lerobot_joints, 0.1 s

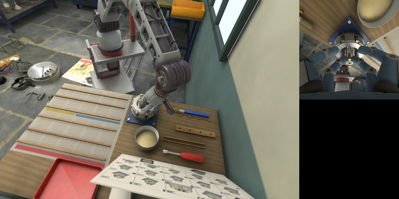R joints -3 47 72 -3 81 83, 887 18 123, -34 -6 -94, 18 -98 0, 42, tips 18 -30 131, 18 28 130, -18 12 146, -18 -10 146. Torso joints 391. Camera 1223 -175 626, -56 31 -77, 43 90 5
{"j1.pos": -2.8, "j2.pos": 47.2, "j3.pos": 72.4, "j4.pos": -2.6, "j5.pos": 80.8, "j6.pos": 83.2, "grip.pos": 33, "thumb_x.pos": 18.5, "thumb_y.pos": -29.8, "thumb_z.pos": 131.0, "index_x.pos": 18.4, "index_y.pos": 28.3, "index_z.pos": 130.1, "middle_x.pos": -18.4, "middle_y.pos": 12.0, "middle_z.pos": 145.9, "ring_x.pos": -18.4, "ring_y.pos": -10.2, "ring_z.pos": 146.3, "t1.pos": 391.2}

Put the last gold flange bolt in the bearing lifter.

{"j1.pos": -2.8, "j2.pos": 47.3, "j3.pos": 72.4, "j4.pos": -2.6, "j5.pos": 80.7, "j6.pos": 83.2, "grip.pos": 34, "thumb_x.pos": 18.5, "thumb_y.pos": -29.5, "thumb_z.pos": 131.0, "index_x.pos": 18.4, "index_y.pos": 28.2, "index_z.pos": 130.1, "middle_x.pos": -18.4, "middle_y.pos": 6.3, "middle_z.pos": 143.8, "ring_x.pos": -18.4, "ring_y.pos": -4.0, "ring_z.pos": 143.8, "t1.pos": 391.2}
